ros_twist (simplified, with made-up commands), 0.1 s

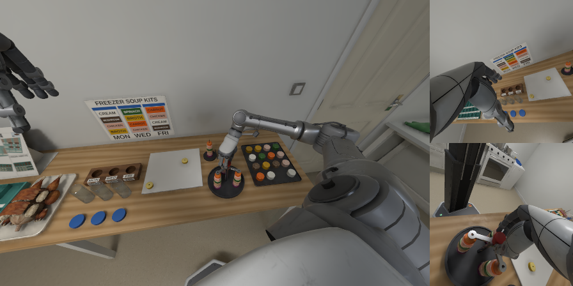R 484 -316 182, 0 0 -100, -36 93 0, 27, tips 15 29 134, 26 73 135, 7 72 135, -11 44 68. L 473 118 636, 0 0 -100, -100 0 0, 104, tips 9 10 133, 25 -112 135, 6 -113 135, -11 -113 131. Base. Head -29 44. Camera 128 -41 762, 62 -35 -70, -49 -87 0

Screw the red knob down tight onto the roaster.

right_twist: {linear: {x: 0.000, y: 0.000, z: 0.000}, angular: {x: 0.00, y: -0.04, z: -1.99}}
right_gripper: {position: 0.012}
right_thumb: {thumb_x: 0.001, thumb_y: 0.012, thumb_z: -0.006}
right_index: {index_x: 0.000, index_y: 0.000, index_z: 0.000}
right_middle: {middle_x: 0.000, middle_y: 0.000, middle_z: 0.000}
right_ring: {ring_x: 0.000, ring_y: 0.000, ring_z: -0.012}
left_twist: {linear: {x: 0.000, y: 0.000, z: 0.000}, angular: {x: 0.00, y: 0.00, z: 0.00}}
left_gripper: {position: 0.104}
left_thumb: {thumb_x: 0.000, thumb_y: 0.000, thumb_z: 0.000}
left_index: {index_x: 0.000, index_y: 0.000, index_z: 0.000}
left_middle: {middle_x: 0.000, middle_y: 0.000, middle_z: 0.000}
left_ring: {ring_x: 0.000, ring_y: 0.000, ring_z: 0.000}
cmd_vel: {linear: {x: 0.000, y: 0.000}, angular: {z: 0.00}}
head: {pan: 0.00, tilt: 0.00}
